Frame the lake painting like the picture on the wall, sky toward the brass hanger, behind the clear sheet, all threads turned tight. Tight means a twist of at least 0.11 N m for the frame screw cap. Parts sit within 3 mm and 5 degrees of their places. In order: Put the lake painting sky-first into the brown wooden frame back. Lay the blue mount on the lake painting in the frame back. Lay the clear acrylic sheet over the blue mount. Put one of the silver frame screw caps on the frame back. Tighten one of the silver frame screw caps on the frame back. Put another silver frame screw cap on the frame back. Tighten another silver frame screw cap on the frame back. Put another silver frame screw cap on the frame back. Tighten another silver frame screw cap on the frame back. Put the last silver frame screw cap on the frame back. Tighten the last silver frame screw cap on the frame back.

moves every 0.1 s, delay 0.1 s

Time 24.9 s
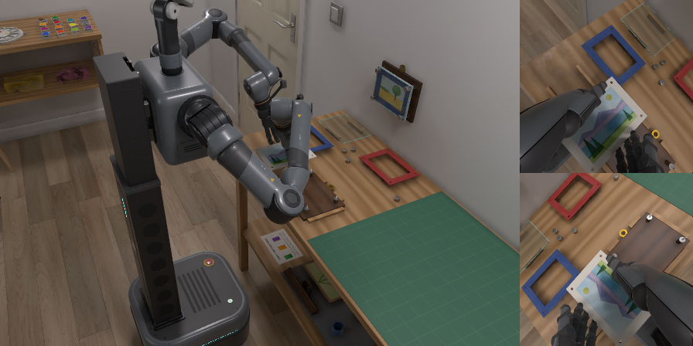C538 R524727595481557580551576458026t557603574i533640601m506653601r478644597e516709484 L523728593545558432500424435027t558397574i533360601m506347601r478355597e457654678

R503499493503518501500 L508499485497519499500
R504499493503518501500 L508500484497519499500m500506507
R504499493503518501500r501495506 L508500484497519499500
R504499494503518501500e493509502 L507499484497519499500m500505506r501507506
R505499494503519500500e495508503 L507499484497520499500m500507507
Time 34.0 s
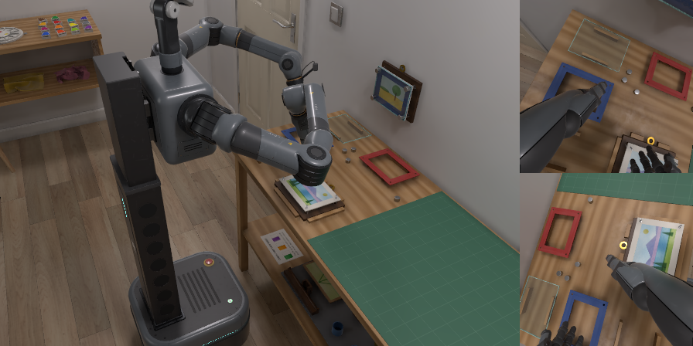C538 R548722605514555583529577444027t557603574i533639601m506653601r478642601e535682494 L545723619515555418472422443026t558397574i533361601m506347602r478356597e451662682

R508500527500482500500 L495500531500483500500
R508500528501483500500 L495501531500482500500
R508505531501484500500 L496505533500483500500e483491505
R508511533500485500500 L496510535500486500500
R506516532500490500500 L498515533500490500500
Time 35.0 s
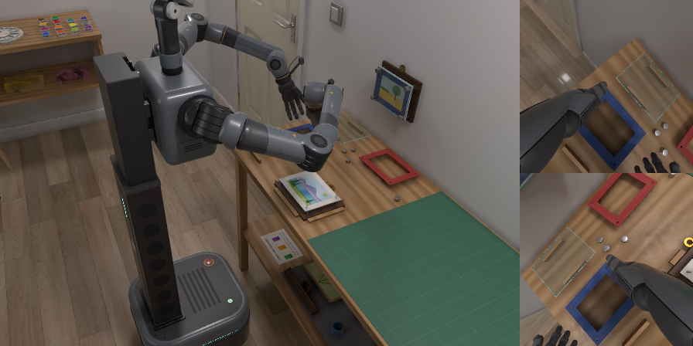C538 R553731634478555580551577461027t557603574i533639601m506653601r478642601e538689518 L543733650548555431499422437026t558397574i533361601m506347602r478356597e437662687

hold
L500499500
hold
hold
R500508499 L500507499
R499515499 L500515498
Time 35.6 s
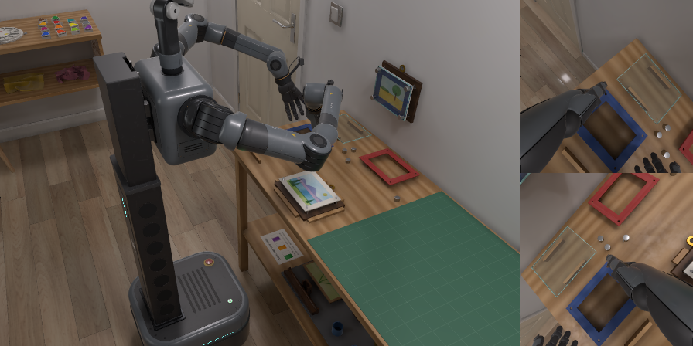C538 R553732635478555581551577461027t557603574i533639601m506653601r478642601e537689519 L543734651548555431499422437026t558397574i533361601m506347602r478356597e437662688

R499519500 L501520497
R499519502 L501519497
R497513504 L502512495
R496504506 L503505494
R497500505 L502501494
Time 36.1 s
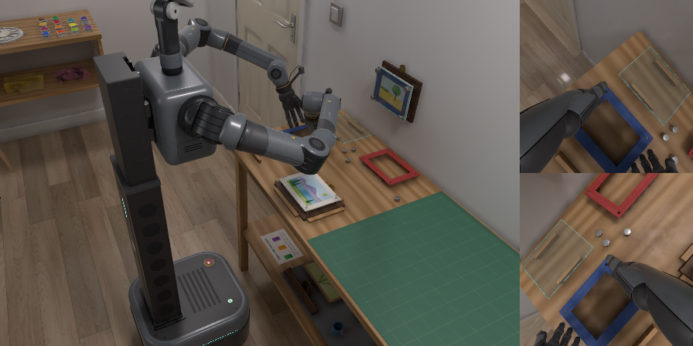C538 R552741636478555581551577461027t557603574i533639601m506653601r478642601e536692519 L544742649548555431499422437026t558397574i533361601m506347602r478356597e440666687

R498500505r500502497 L502500495
R497500505r500502497 L502500494
R497500506r500502497 L503500494500500500500
L502499495r500502502
Rr500501498 Lm500503504r500503503
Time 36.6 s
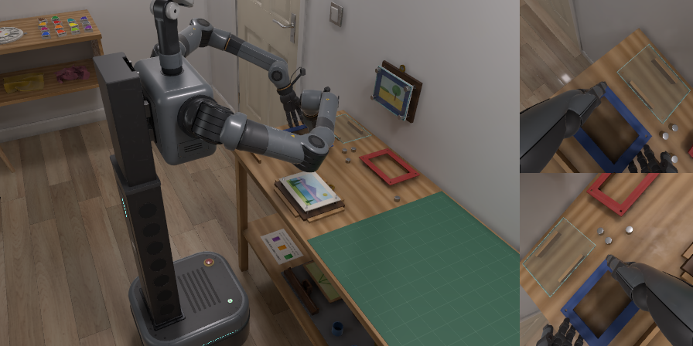C538 R552741638478556580551576460027t557603574i533639601m506654600r478645597e536692522 L545742647548556432499423436028t558397574i533361601m506345598r478353594e442666686

Rr500501498 Lr500504504
R498499502r500500499 Lm500504505r500503504
R498498502m500498502r500500498 L501498497m500505505
R498493502r500500499 L501493496
R498487501m500497503r500500498 L501487495r501504505
R497480498r500500498 L501480492m500504505
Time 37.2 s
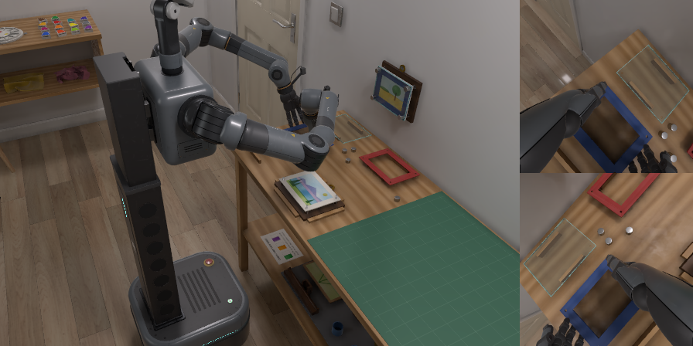C538 R552739638479556580551576460027t557603574i533640601m506654600r478646595e536692522 L545741647548556433500423436027t558397574i533360601m506346600r478354595e442665686

R496476492m500497504r500501497 L500476486m500504505r501505505
R494476480r500501496 L498476474m500505505
R492479468r500502495 L496480461m500505505r501505505
R491485458m500495506r500502495 L495484451r500504505e512487495
R491490452r500498500 L494489446m500505505
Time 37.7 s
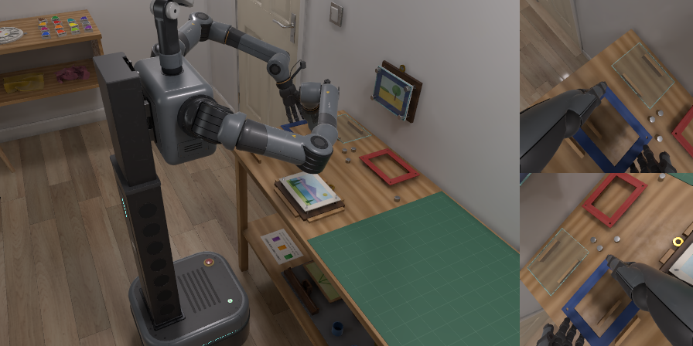C538 R549728627479556580551576460028t557603574i533640601m506656597r478648591e538687513 L543730636548556433500423436026t558397574i533360601m506348602r478356597e442660686

R490494449m500493509r500497504 L493493444
R489496449m500492509r501495508 L492497443m500505505
R489498450m500491510r500497506 L492498443m500505505r500503503
R489499450 L492499443
R489499449r500496505 L493499442m500505506
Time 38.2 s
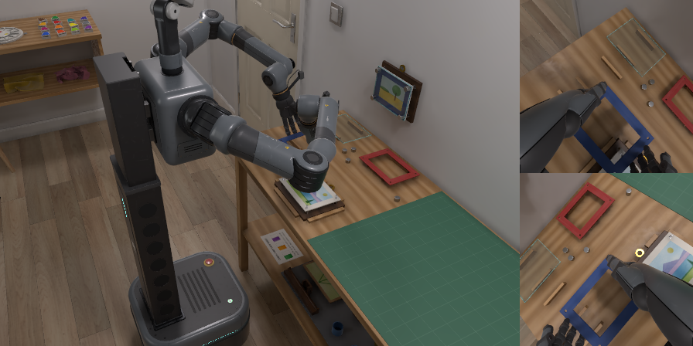C538 R545726598480557580551576460028t557603574i533640601m506655599r478647593e531681486 L539728608548557433500424435026t558397574i533360601m506348602r478356597e453656681

R489500449m500492509r500498503 L493499442
R489500450m500491509r500498503 L493499442m500504506
R488500451r500497504 L493499443m500503504e533500471
R488501452m500491510r501496505 L493500445e532500468
R489502455502498501500m500491510r501496505 L493501447
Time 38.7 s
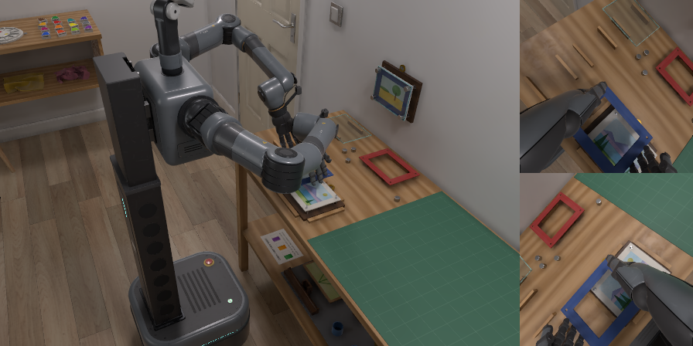C538 R541727570479557580552575459027t557603574i533640600m506654600r478646595e513662462 L534728579547557433500424435027t558397574i533360600m506346601r478355596e470655668

R490503462r501495505 L494502453m500504505
R492503469m500490510r501495505 L495502460m500503504
R494502477r501495505 L497502469497500499500m500504505
R495502484m500490510r501496505 L498501476m500503504
R496502493r501496505 L500500485m500504504
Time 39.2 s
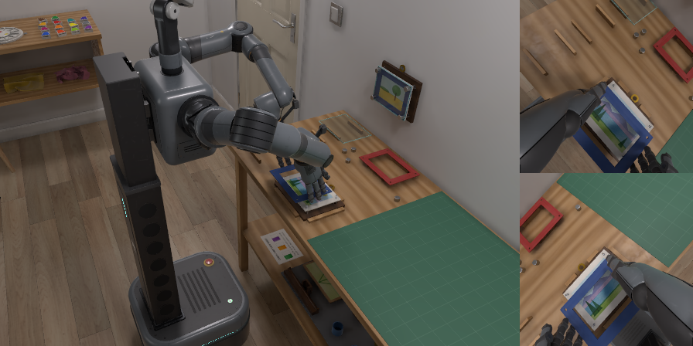C538 R538728550478557579553575460026t557603574i533640600m506652602r478644597e496634460 L531730560547558434501424435027t558397574i533360600m506346601r478355596e482657653

hold
Lm500505504
Rm500492508 Lm500505505r501505505
Rr500497504 Lm500504503
R498500505 L502499495m500505504
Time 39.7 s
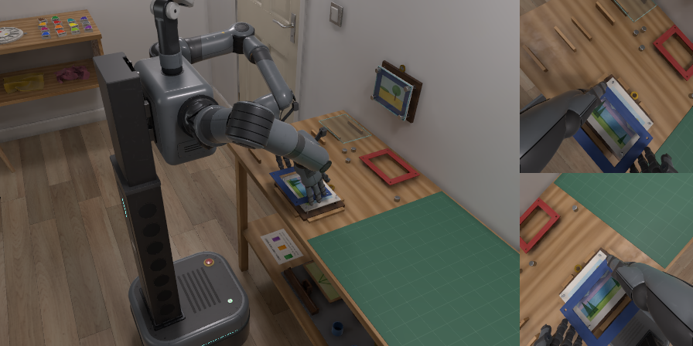C538 R537729548478558579552575460026t557603574i533640600m506652602r478644597e494631461 L531730559548558434501424435027t558397574i533360600m506347602r478356597e483657651

R502502507 L506501498m500504502r501504505
R507504510503500501500i500503496r501495506 L511503501498501498500m500504503
R512506512r501494506 L516505505m500502500
R515508512503500500500r501493506 L518506506498500498500m500504502
R513509511503499500500r501494506 L516507505498500498500m500504502
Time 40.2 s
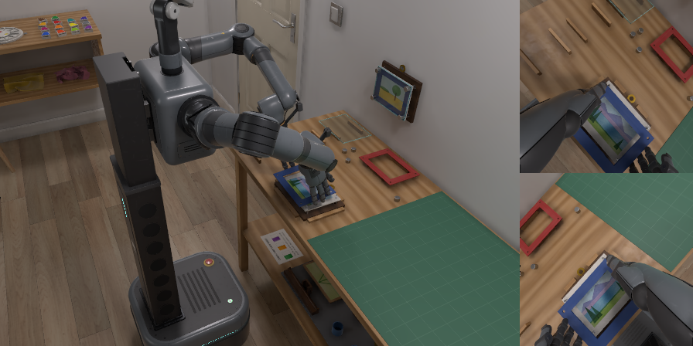C538 R542731551479557579553575460026t557603574i533640600m506651603r478643599e498636460 L535732561548558434500425434027t558397574i533360600m506347599r478355596e483658652

R509509509m500494506r500498502 L512507503
R504505506503500501500r500499500 L506505501498500498500m500503502
Rm500495505r500499500 Lm500503504r501506507
Rm500496505r500499500 L501499497
Rm500496504r500498502 Lm500503504
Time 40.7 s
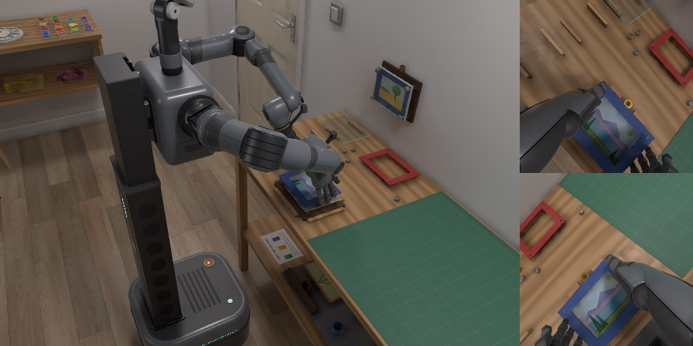C538 R546733552479556580553575462026t557603574i533640600m506651604r478643598e502644458 L539735563549557434499425434026t558397574i533360600m506348599r478355596e483660652

Rm500496504 Lm500503504
Lm500502504r501505505
Rm500496504 Lm500503505
Lm500504505
Lm500504505r501505505
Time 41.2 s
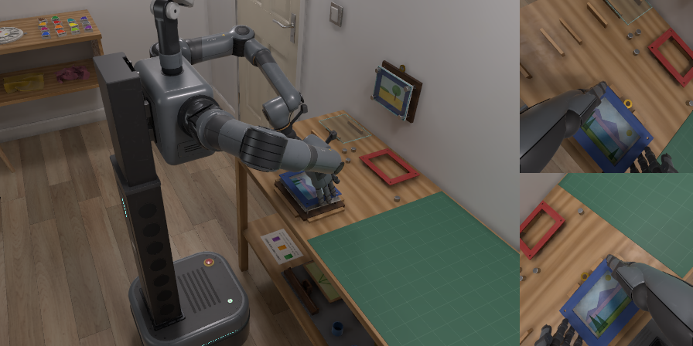C538 R546733552479556580553575462026t557603574i533640600m506652602r478643597e502644458 L539734563549557434499425434026t558397574i533360600m506348601r478356597e483660652

R498501504501500501500m500496505 Lm500504505
R500501505499500504500 L504500499496501502500
R502501506498500507500m500496505 L506502500494501505500m500503504
R502502506499500506500r500498504 L505503499495500504500m500502503
R500504504m500497504 L503503497
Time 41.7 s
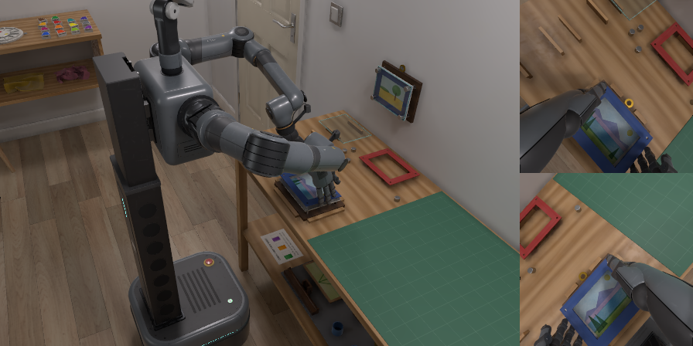C538 R547734553477557578549577459027t557603574i533640600m506653601r478644597e504648458 L540735564545557432503423437026t558397574i533360600m506348602r478357598e483662653

R498503503r500498503 L501501497m500502502
R497501503m500497504r501496505 L500500498i500497496m500504504
R497501504m500496505r501494506 L500500499
R498501506r500498502 L501501499m500502503
R499501505m500496504r501495505
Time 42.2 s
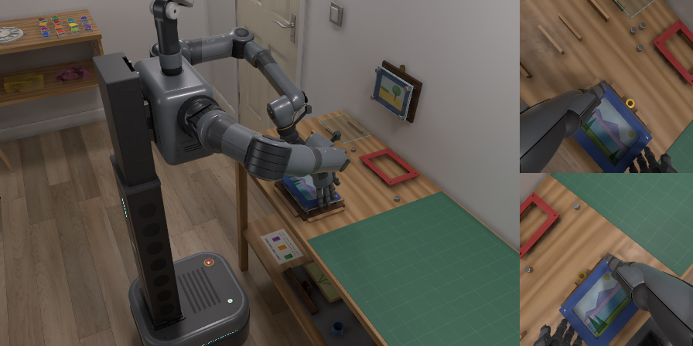C538 R547735553476558578549577458027t557603574i533640600m506653602r478644598e505650458 L540736564545557432504422437027t558397574i533360600m506347602r478356597e482663653

R499500503r500499501 L502500496m500502502
R498501501m500496503 L502500495m500505506
R498501501 L501501495m500503503
R498501503m500495504 L500501497m500507506
R498501504i500500499m500495505 L500501498m500502501
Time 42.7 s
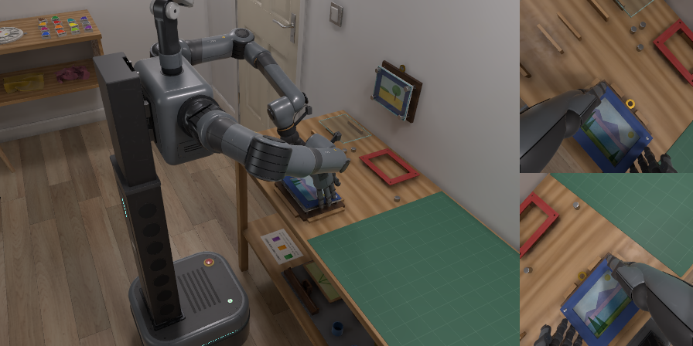C538 R548736553476558578549577458027t557603574i533640600m506653600r478645596e505650458 L541737564545558432504422437026t558397574i533360600m506348602r478357598e483663653

R498501504m500494505r501497503
Ri500500499m500495505 Lm500501499
Ri501504495m500493507 Li500500499m500501499r500502503
Rm500495506r501497504 Lm500501499
R498500503 L501500497i500500499m500501498r500501502
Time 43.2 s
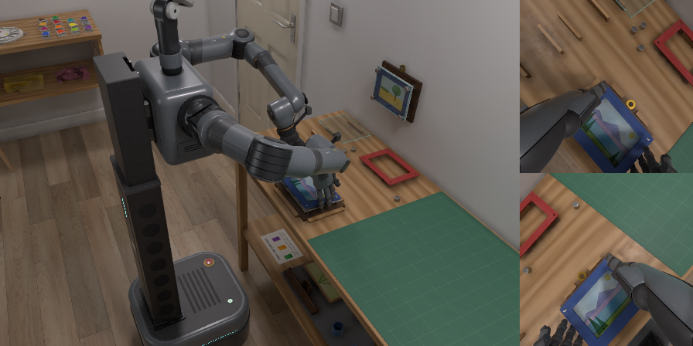C538 R548736553476558578548577458026t557603574i533638602m506653600r478645596e505651458 L540737564545558432504423437026t558397574i533361601m506348603r478357599e483663653

R499502500m500494507 L499502500i501496495m500501498
R501503497m500495506 L497503503m500501497r501504504
R502502495m500495506 L496502506m500502499r501506506
R503499494m500496505r500499500 L496499508m500501501r500501501
R503493494501500500500m500498503r500502498 L497492506499500499500m500499501
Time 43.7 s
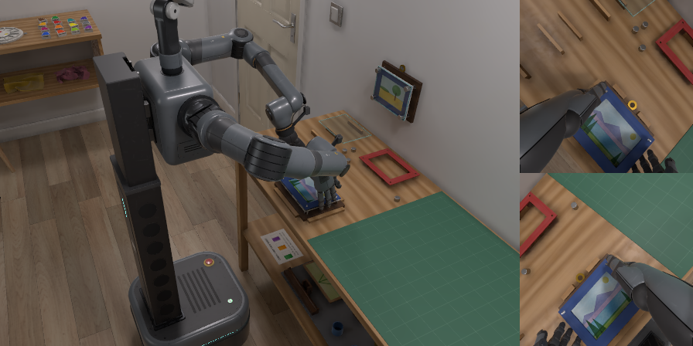C538 R548737551475557579548577459024t557603574i533639601m506649606r478642600e505650458 L539738566545556431503422438025t558397574i533361601m506349600r479360602e482664655

R501485495501500499500m500503498 L498484504500500498500r500497496
R499476498501500498500m500505494r500502498 L498476502501500498500m500500502r500498497
R500470503502500497500 L499471504502500498500r500498497
R506473518502500497500m500501499 L505474516502500497500m500500501
R512482533502500497500m500499500 L512482532502500496500m500499499
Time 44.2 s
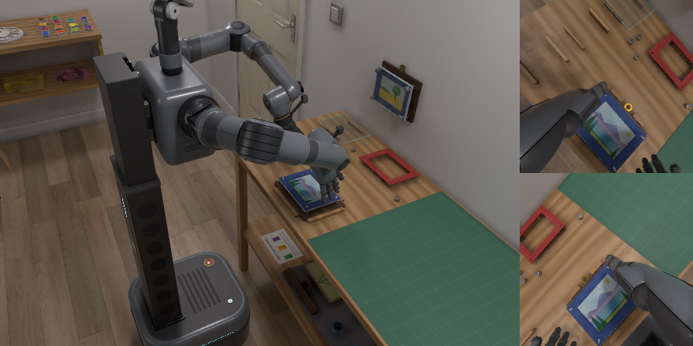C538 R549726551478556580551577461025t557603574i533640601m506650606r478644597e500640459 L539727568547556432500423437026t558397574i533360601m506349602r478356597e479658658

R519492544502500497500 L519491543501500497500
R522498549502501497500m500502497 L521498549501500497500
R521500551502501497500m500504496 L521501551501500497500e479499521
R520500551501500497500 L520500551501500497500
R519500551501500497500 L519500551502499497500
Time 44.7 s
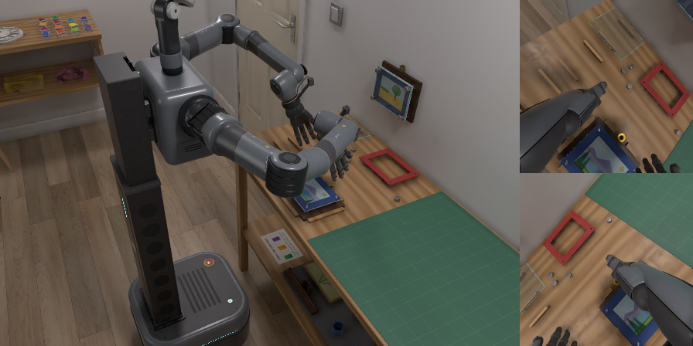C538 R560722576481554582554575463026t557603574i533640601m506653602r478644597e516666464 L549724593551554433496424435026t558397574i533360601m506347601r478356597e469656670

R519501551502501497500 L519501551502499497500
R520501550502501497500 L520501550501500497500
R520501550501500496500 L520501550501500497500
R520501550501500496500 L520500550501499497500
R520500550502501497500 L520500551502499497500
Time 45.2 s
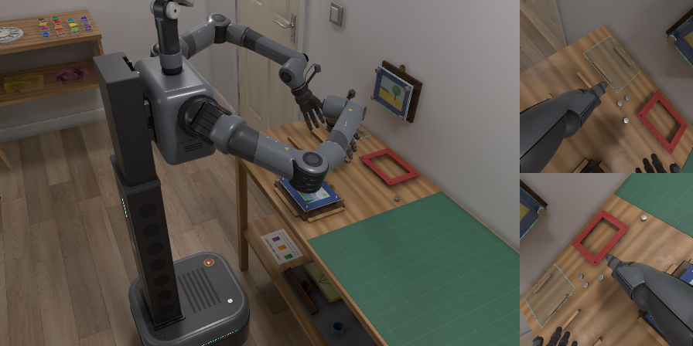C538 R571722603483553583559573465027t557603574i533640601m506653602r478644597e531682486 L560724620554553435492426433026t558397574i533360601m506347601r478356597e460658677

R520500549502501497500 L520500550502499497500
R521501549502501497500 L520501550501499497500
R521501550502501497500 L520501550501499497500
R520502549501501497500 L520502549501500497500
R520506547501501497500 L519506547501500497500
